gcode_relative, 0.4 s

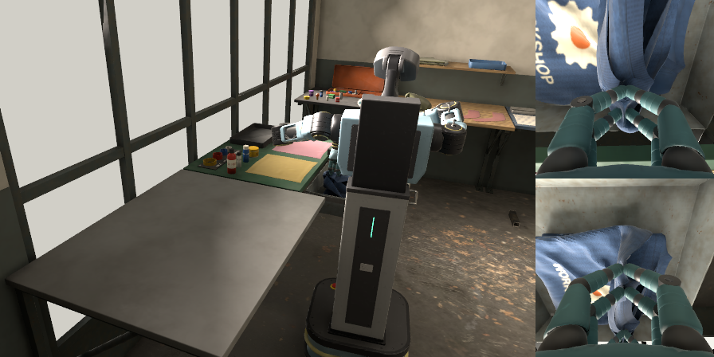R 393 15 742, 0 0 -100, -99 12 0, 0, tips 19 -8 129, 19 6 128, -19 6 128, -19 -8 129. L 421 199 715, -1 0 -100, -99 14 1, 0, tips 19 6 128, 19 -3 127, -19 -10 129, -19 7 129. Base. Camera -1498 42 1512, 88 23 -40, 27 -96 3

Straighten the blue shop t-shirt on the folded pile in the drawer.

T1 G91 G1 X10.7 Y-1.1 Z8.9 A0.0 B0.2 C0.1 S0.0
T2 G91 G1 X8.2 Y-1.2 Z6.8 A0.3 B-0.3 C0.6 S0.0
